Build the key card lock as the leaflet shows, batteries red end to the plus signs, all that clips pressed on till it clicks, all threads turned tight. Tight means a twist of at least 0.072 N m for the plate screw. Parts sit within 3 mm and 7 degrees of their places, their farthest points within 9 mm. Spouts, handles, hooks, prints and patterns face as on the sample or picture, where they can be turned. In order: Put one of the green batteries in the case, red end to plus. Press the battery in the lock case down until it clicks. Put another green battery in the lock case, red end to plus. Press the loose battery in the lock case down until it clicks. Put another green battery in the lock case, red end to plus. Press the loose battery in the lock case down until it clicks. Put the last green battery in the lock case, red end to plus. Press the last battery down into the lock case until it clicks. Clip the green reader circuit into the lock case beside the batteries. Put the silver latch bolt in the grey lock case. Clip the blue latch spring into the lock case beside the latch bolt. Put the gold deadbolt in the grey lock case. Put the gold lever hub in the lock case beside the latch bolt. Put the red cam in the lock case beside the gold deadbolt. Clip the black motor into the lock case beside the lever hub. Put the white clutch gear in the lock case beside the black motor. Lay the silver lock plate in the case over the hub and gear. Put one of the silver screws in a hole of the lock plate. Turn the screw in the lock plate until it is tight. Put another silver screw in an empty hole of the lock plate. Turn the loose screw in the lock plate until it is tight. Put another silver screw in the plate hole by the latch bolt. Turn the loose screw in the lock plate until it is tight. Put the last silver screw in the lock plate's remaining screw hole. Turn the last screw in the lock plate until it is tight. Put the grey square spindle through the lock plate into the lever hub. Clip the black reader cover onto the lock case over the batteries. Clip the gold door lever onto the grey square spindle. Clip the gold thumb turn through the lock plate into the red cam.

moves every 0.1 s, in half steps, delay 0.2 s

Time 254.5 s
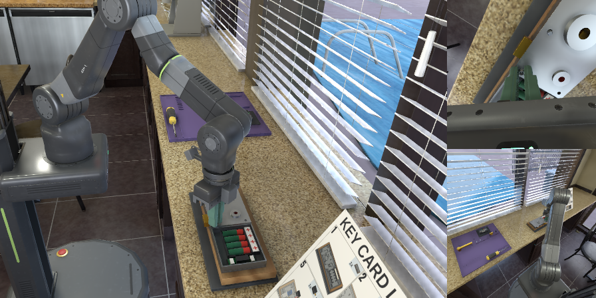C530 R501654424500600500577500564008e446542477

R498498501500608500500
R498498501498608501500
R498498501498608501500
R498498501500608500500
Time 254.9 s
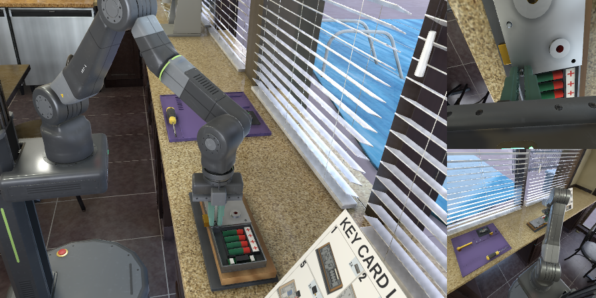C530 R501654424500600501599500489008e446542477

R498498501499606498500
R498498501499606498500
R498498501500608500500
R498498501500608500500
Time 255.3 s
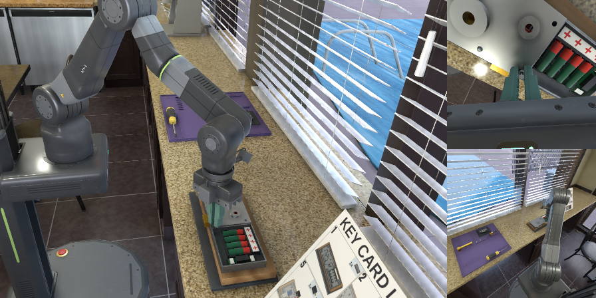C530 R501654424500600500561500421008e446542477

R496498502498606501500
R496498502498600501500
R496498502499564498500
hold
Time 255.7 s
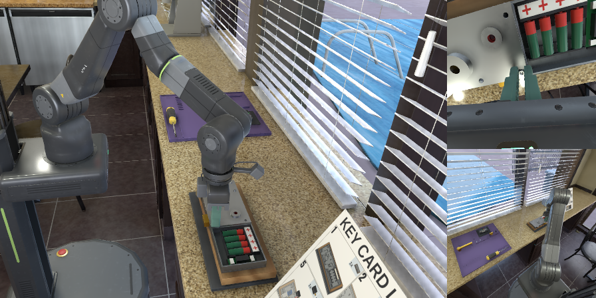C530 R501654424500600500487500401008e446542477

hold
hold
R496498502501498502510
R498498501501488502506
R498498501500452500500
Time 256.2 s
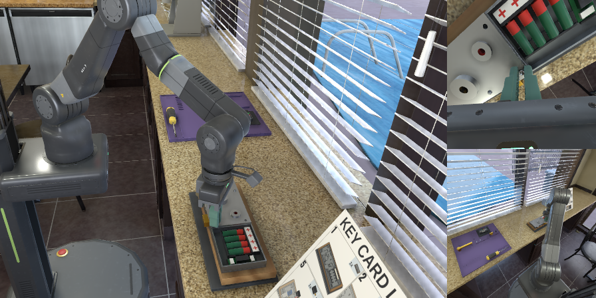C530 R501654424501600500468500405008e446542477

R498498501500412500500
R496498502500392500500
R498498501500390500500
R498496501500390500500
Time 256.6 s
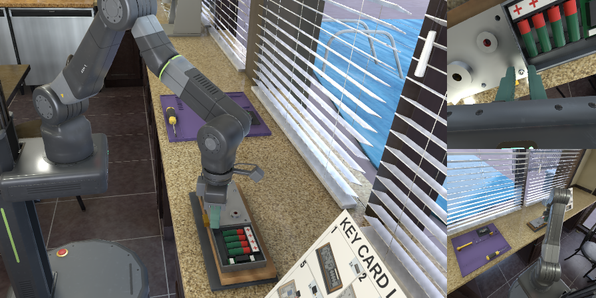C530 R501654424500600500513500401014e446542477

R499498503500388500500
R497498504500388500500
R496498502500390500500
R498496501502390499500
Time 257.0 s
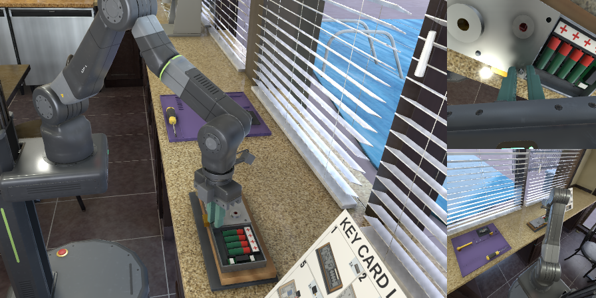C530 R501654424500600500575500434014e446542477

R498498501502390499500
R498498501500390500500
R496498502500388500500
R496498502500388500500
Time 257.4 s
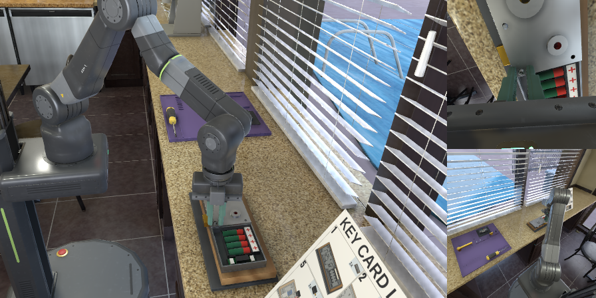C530 R501654424500600501599500511014e446542477

R498498501500390500500
R498498501500390500500
R498498501500388500500
R496498502500388500500
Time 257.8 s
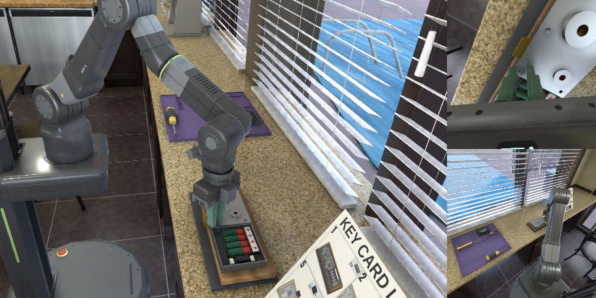C530 R501654424500600500551500586014e446542477

R498498501500390500500
R498498501500390500500
R498498501500390500500
R496498502502390499500
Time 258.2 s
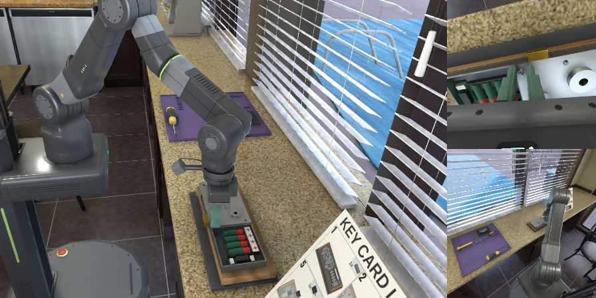C530 R501654424499600500471500596014e446542477

R496496502502388499500
R498498501499388498500
R499498503499390498500
R499498503500390500500
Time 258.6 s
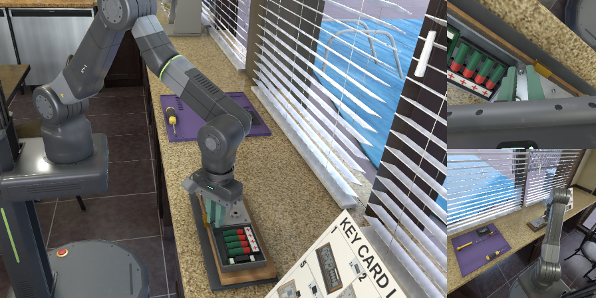C530 R501654424500600500410499543014e446542477

R498498501500390500500
R498498501500388500500
R496498502500396500500
R498498501500436500500
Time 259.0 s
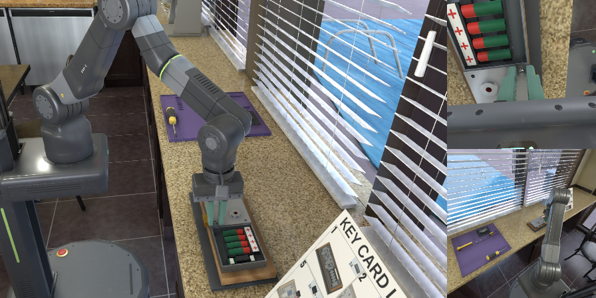C530 R501654424500600500404500473014e446542477

R498498501499476498500
hold
hold
R498498501500504500486
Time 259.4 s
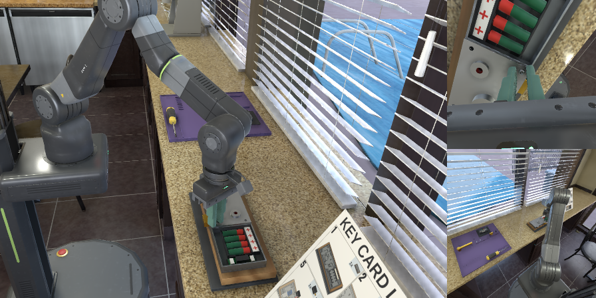C530 R501654424500600500429500430014e446542478

R498498501500512500500
R498498501500550500500
R496498502500590500500
R496498502500606500500
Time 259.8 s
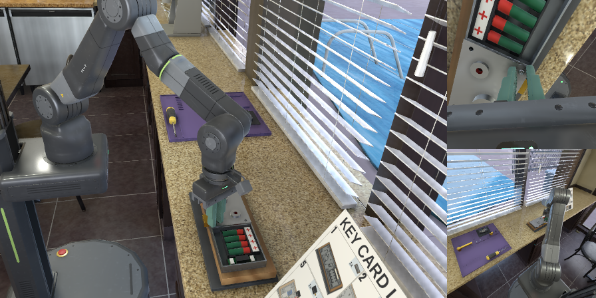C530 R501654424500600500423500436010e446542477

R496498502500610500500
R496498502500612500500
R496498502500612500500
R496498502500610500500
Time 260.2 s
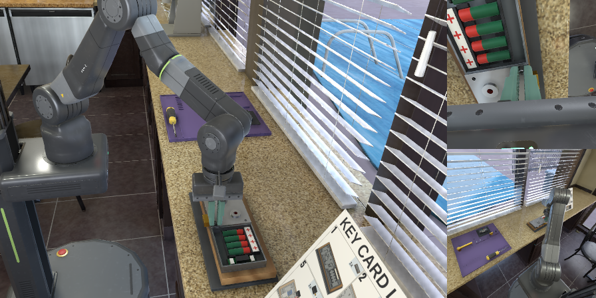C530 R501654424500600500400500510007e446542477

R496498502500610500500
R496498502500612500500
R496498502500612500500
R496498502500610500500
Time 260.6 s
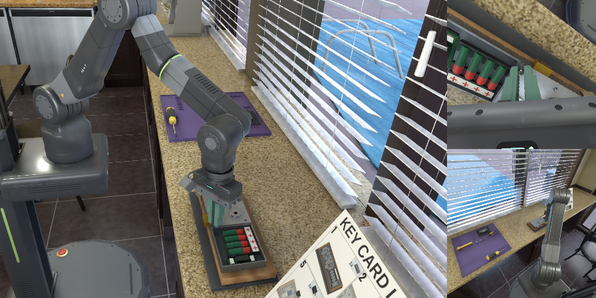C530 R501654424500600500440500580007e446542478

R496498502500610500500
R496498502500612500500
R496498502500612500500
R496498502500610500500
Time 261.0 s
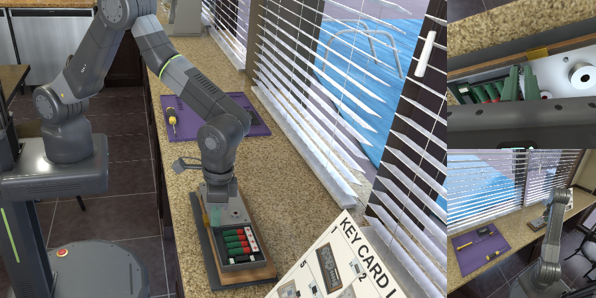C530 R501654424500600500518500598007e446542478

R496498502500610500500
R496498502500612500500
R496498502500612500500
R496498502500610500500
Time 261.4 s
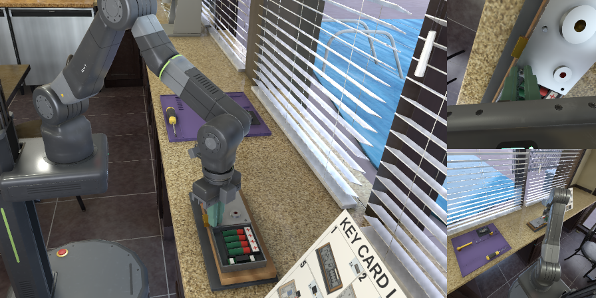C530 R501654424500600500585500553007e446542478

R496498502500610500500
R496498502500612500500
R496498502500612500500
R496498502500610500500
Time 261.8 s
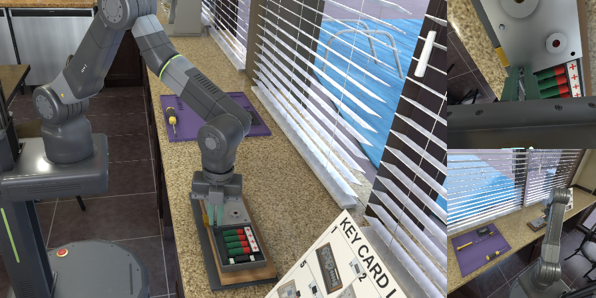C530 R501654424500600500599500484007e446542478

R496498502500610500500
R496498502500612500500
R496498502500612500500
R496498502500610500500
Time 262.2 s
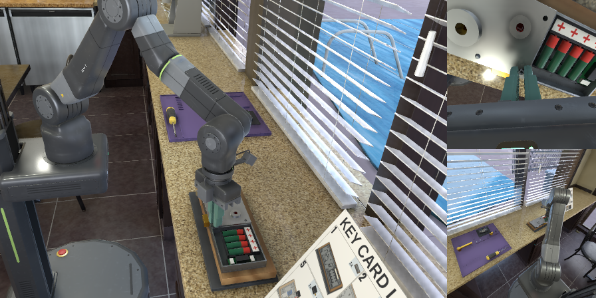C530 R501654424500600500546500411007e446542477

R496498502500602500500
R496498502500566500500
hold
hold
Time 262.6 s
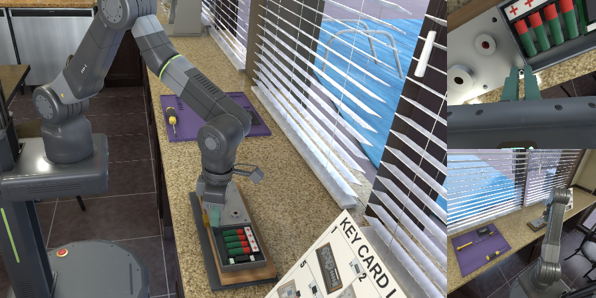C530 R501654424500600500471500404007e446542477

hold
R496498502500498500510
R496498502500488500507
R496498502500450500500
R496498502500410500500
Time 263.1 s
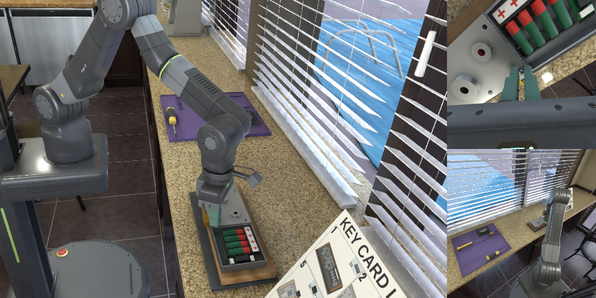C530 R501654424500600500467500406007e446542477

R498498501500392500500
R500498500500388500500
R498498501500388500500
R499498503500388500500
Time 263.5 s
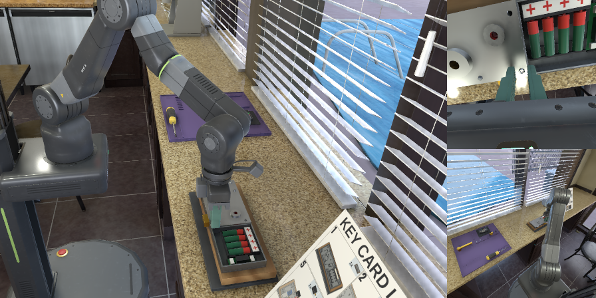C530 R501654424500600500522500402017e446542477

R499498503500390500500
R498498501500390500500
R496498502500388500500
R496498502500388500500
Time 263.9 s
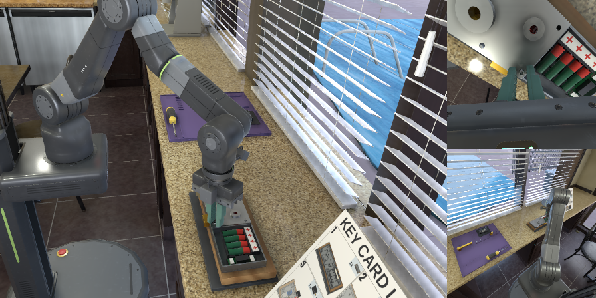C530 R501654425500600500591500460014e446542477

R498498501500390500500
R498498501500390500500
R498498501500388500500
R496498502500388500500
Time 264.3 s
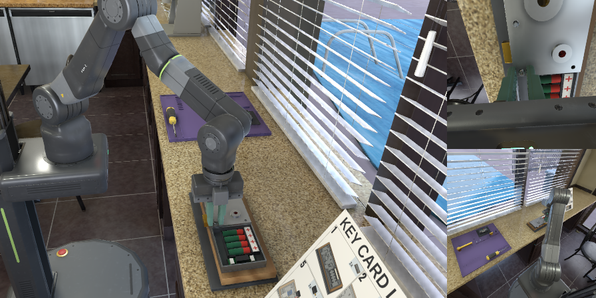C530 R501654424500600500592500540014e446542477

R498498501500390500500
R498498501500390500500
R498498501500388500500
R496498502500388500500
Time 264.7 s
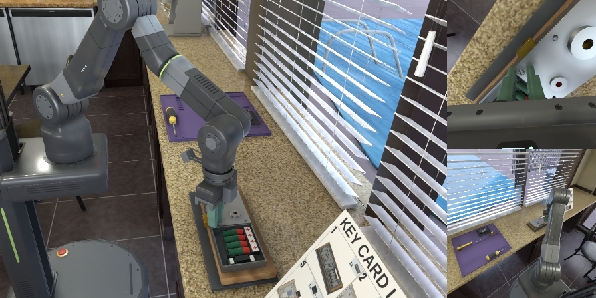C530 R501654424500600500532500595014e446542477

R496498502500390500500
R498498501500390500500
R498498501500388500500
R498498501500388500500
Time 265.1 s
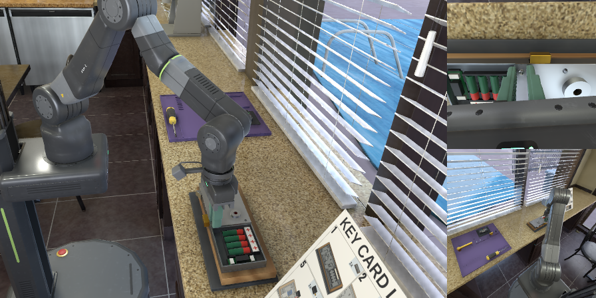C530 R501654424500600500452500588014e446542477

R498498501500390500500
R498498501500390500500
R496498502500388500500
R497498504500388500500
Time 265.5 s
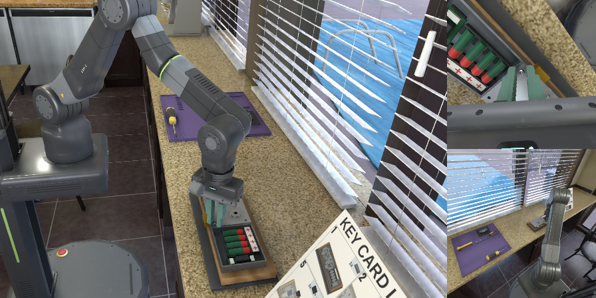C530 R501654424500600500403500524014e446542477

R499496503500390500500
R498498501500396500500
R498498501502434499500
hold
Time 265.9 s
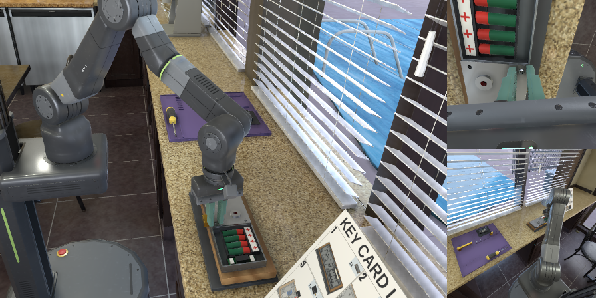C530 R501654425499600500416499445014e446542478

hold
R496498502
R496498502499500498486
R498498501499502498500
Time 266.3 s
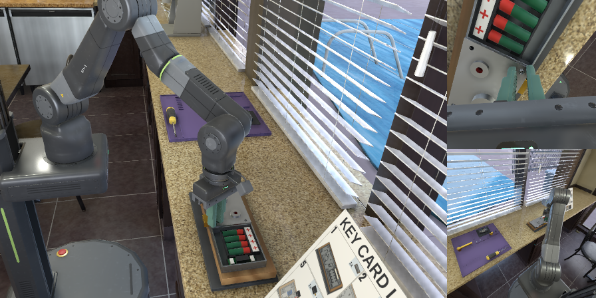C530 R501654425500600500429500430014e446542477

R498498501500512500500
R498498501500550500500
R498498501500588500500
R498498501500606500500
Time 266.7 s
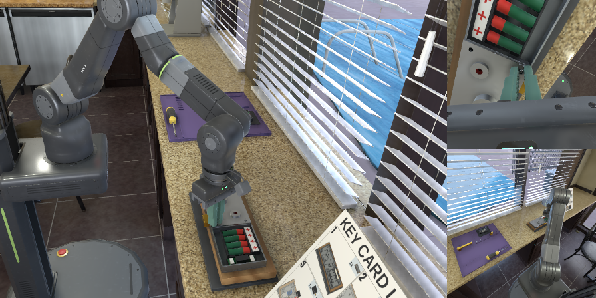C530 R501654424500600500418500442008e446542477

R498498501500610500500
R498498501498612501500
R498498501498612501500
R496498502500610500500
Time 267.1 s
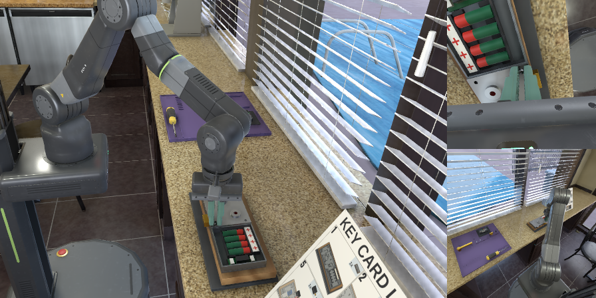C530 R501654425500600500402500519007e446542477

R496498502500610500500
R496498502500612500500
R496498502500612500500
R496498502500610500500
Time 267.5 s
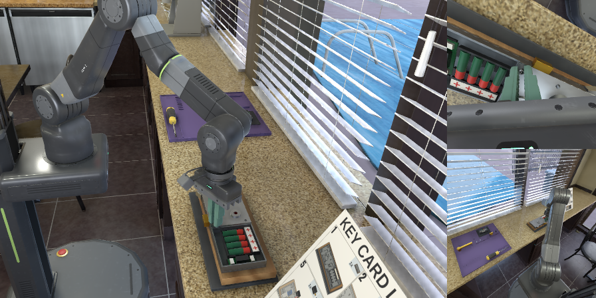C530 R501654424500600500439500579007e446542478

R496498502500610500500
R496498502500612500500
R496498502500612500500
R496498502500610500500
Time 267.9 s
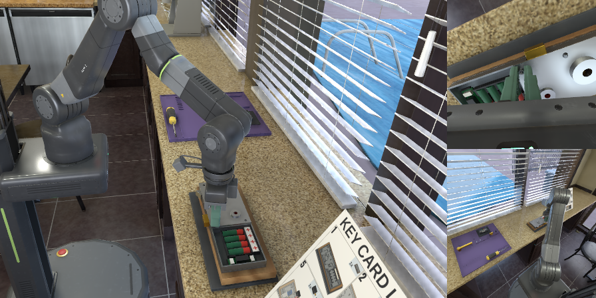C530 R501654424500600500528500596007e446542478

R496498502500610500500
R496498502500612500500
R496498502500612500500
R496498502500612500500
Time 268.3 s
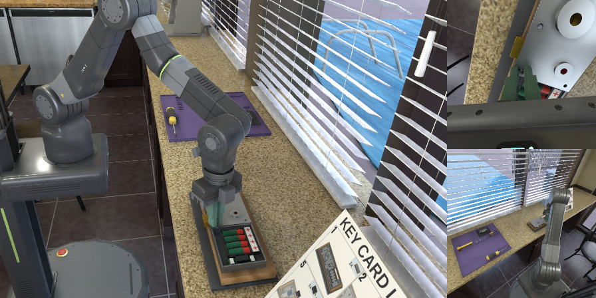C530 R501654424500600500590500544007e446542477

R496498502500610500500
R496498502500610500500
R497498504500612500500
R497498504500612500500
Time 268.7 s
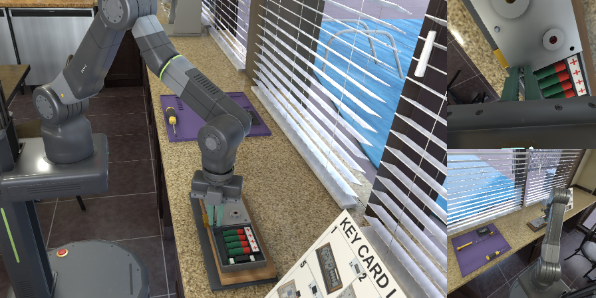C530 R501654424500600500593500464007e446542477

R497498504499610498500
R498498501499610498500
R498498501500612500500
R498498501500612500500
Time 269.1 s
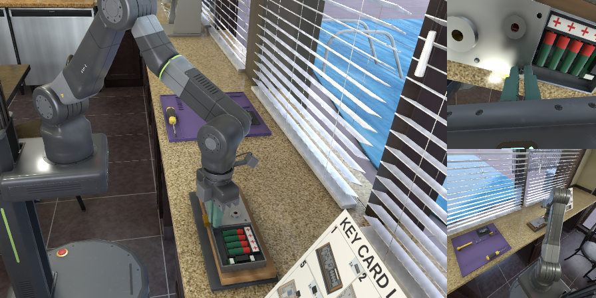C530 R501654424500600500537500407007e446542477

R498498501500604500500
R498498501500564500500
R498498501500524500500
hold
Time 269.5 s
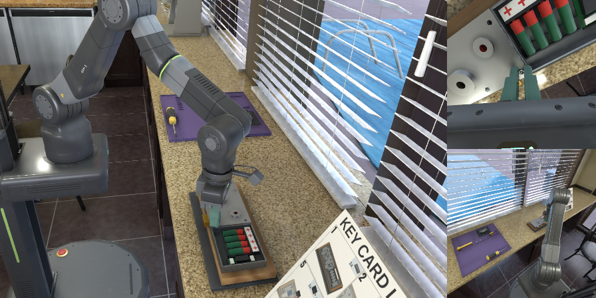C530 R501654424500600500471500404007e446542477

hold
R498498501499496498510
R498498501499488498507
R498498501500450500500
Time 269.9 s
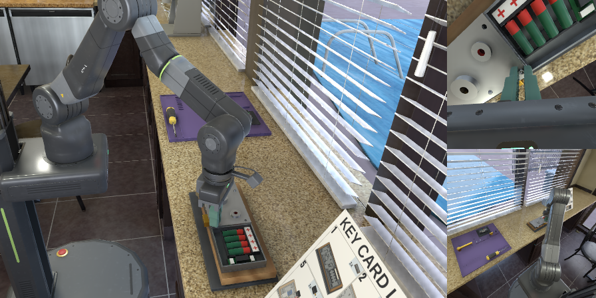C530 R501654424500600500468500405007e446542477

R498498501500410500500
R498498501500392500500
R497498504500390500500
R497498504500390500500
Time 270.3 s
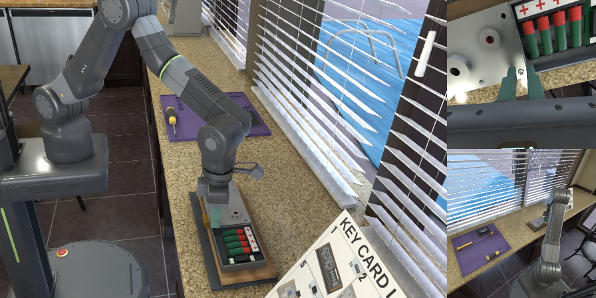C530 R501654424500600500513500401014e446542477

R498498501500390500500
R498498501500388500500
R498498501500388500500
R496498502500390500500
